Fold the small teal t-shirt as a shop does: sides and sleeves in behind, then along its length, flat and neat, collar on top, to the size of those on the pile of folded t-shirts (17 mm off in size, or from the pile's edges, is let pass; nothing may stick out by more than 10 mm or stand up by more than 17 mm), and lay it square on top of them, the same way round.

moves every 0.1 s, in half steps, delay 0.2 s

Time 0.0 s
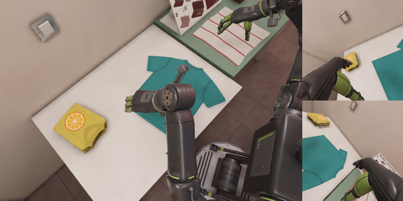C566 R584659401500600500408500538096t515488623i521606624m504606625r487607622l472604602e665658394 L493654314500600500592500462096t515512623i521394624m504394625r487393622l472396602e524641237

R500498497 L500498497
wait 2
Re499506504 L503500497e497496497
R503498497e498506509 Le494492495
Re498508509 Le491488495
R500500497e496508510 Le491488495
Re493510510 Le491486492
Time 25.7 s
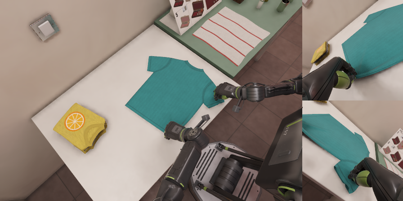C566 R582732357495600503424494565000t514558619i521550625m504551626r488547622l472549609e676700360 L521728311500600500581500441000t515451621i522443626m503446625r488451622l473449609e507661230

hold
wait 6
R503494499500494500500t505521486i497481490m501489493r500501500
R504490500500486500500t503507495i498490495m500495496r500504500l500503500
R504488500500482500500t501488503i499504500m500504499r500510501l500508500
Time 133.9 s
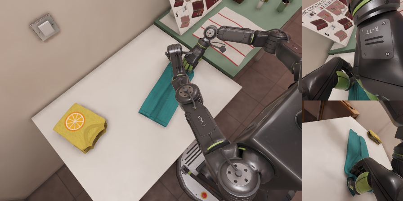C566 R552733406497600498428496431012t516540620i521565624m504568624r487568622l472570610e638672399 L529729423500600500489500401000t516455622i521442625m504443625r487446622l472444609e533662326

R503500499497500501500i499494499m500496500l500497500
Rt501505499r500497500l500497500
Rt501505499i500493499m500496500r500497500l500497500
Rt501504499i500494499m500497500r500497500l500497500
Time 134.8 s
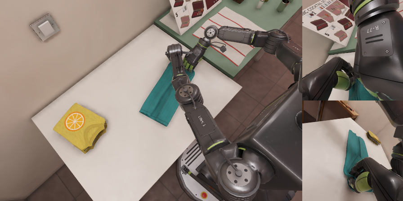C566 R552733406496600496428494431004t516541621i521561624m504560624r487559622l472561610e638673399 L529729423500600500489500401000t516455622i521442625m504443625r487446622l472444609e533662326

Rt501509496i500492498m500497499r500499500l500499500
Rt501510496i500492497m500496499r500498500l500498500
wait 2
Ri499492498r500499500
Rm500496499
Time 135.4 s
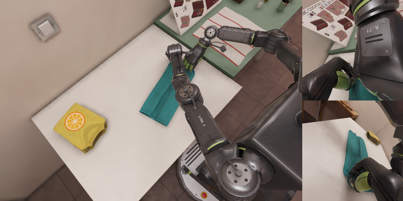C566 R552732406496600496428495431000t516544621i521559624m504559624r487556622l472558610e638673399 L529729423500600500489500401000t516455622i521442625m504443625r487446622l472444609e533662326

hold
Rt501509497i500491497r500499500l500499500
R501500498t502510497m501496499r500498500
Rl500498500
Rt501511496i499491497m500495498
R501496498i499490497m500495498r500499500
R501492496
R501490498l501499500
R501486498m500495498r500499500
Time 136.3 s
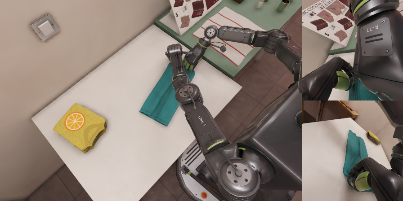C566 R552732406496600496428495431000t515544622i521558625m504558625r487554622l472556610e638672399 L529729423500600500489500401000t516455622i521442625m504443625r487446622l472444609e533662326

R499484497t502512495i500490496
R499486496
Rm501495498
R501494498
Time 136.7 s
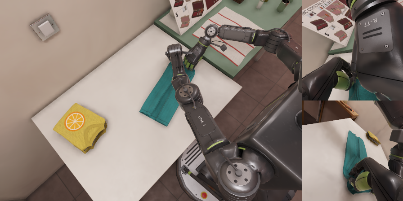C566 R552730406496600497428495431000t515544622i521558625m504557625r487553622l473555610e638672400 L529729423500600500489500401000t516455622i521442625m504443625r487446622l472444609e533662326

hold
hold
R499486496 L500484494502504501500
R499474496503498497500 L501472492503508499500
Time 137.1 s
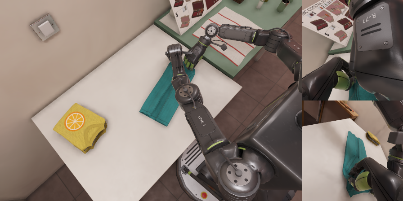C566 R552729406496600497428495431000t516544622i521558625m504557625r487553622l473555610e638671400 L529729423500600500489500401000t516455622i521442625m504443625r487446622l472444609e533662326

R499468496 L499464489504510499500
R499468491503498497500e495480509 L497462489506508500500e452490487
R497464489503496497500 L495462488507508498500
R495462488503496497500 L496460486505508497500
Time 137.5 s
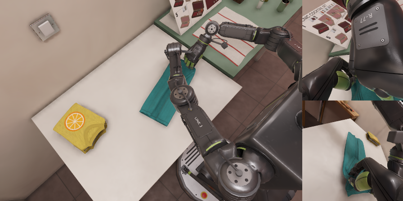C566 R552725406497600498428497430000t516544622i521558625m504557625r487553622l473555610e638670401 L529725423500600502484502401000t516455622i521442625m504443625r487446622l472444609e526662324

R495460488504496495500 L495460484505506497500
R494460486504496495500 L493458483507506498500
R491458481506496495500 L490456480507506498500
R491458476506496495500 L487456475507506498500
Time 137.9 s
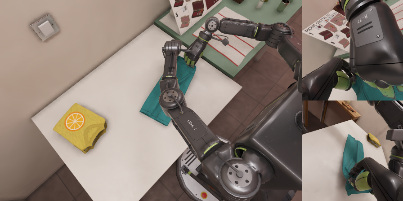C566 R551718404500600500430501429000t516544622i521558625m504557625r487553622l473555610e638665402 L528717421501600507479507402000t516455622i521442625m504443625r487446622l472444609e516659320

R488458473506496495500 L486456472507508498500
R486460470504496495500 L484458470507508498500
R485462468504496495500 L483458467508506496500e458488466
R483462467506496495500 L480460464508506496500
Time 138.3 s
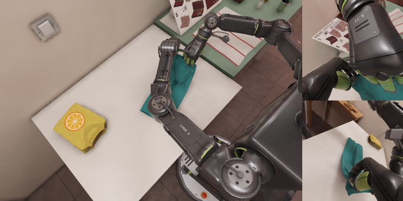C566 R549708399504600505433506426000t516544622i521558625m504557625r487553622l473555610e634661404 L525707416503599513473513405000t516455622i521442625m504443625r487446622l472444609e504657312

R482464463506496495500 L477462461507506498500
R481466460506496495500 L478466457508506496500
R480470458506496495500e464480501 L477468455508506496500
R478472455506496495500 L475472454508506496500
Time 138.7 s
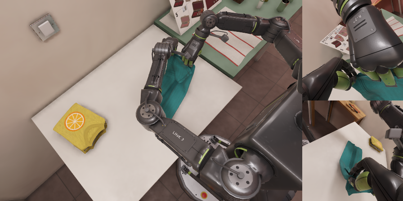C566 R546701393507599508435511425000t516544622i521558625m504557625r487553622l473555610e630659404 L521700410505598517470518406000t516455622i521442625m504443625r487446622l472444609e497655305

R477474455506496495500 L473474454508506496500
R477480455506496495500 L473480452507506498500
R477484455506496495500m500495498 L473482452507506498500
R477486455506496495500 L475486452508506496500
